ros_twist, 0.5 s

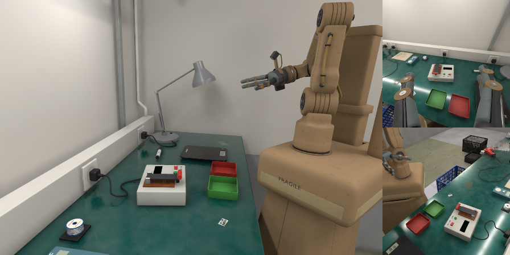R 129 -201 362, 84 -46 -29, -48 -88 2, 106, tips 0 -63 122, 10 62 123, -10 62 123. Camera 779 336 422, -58 -78 -25, -81 59 3

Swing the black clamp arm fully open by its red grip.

twist: {linear: {x: 0.019, y: 0.008, z: -0.019}, angular: {x: 0.14, y: 0.08, z: 0.23}}
gripper: {position: 0.088}
thumb: {thumb_x: 0.000, thumb_y: 0.024, thumb_z: 0.000}
index: {index_x: 0.000, index_y: -0.024, index_z: 0.000}
middle: {middle_x: 0.000, middle_y: -0.024, middle_z: 0.000}
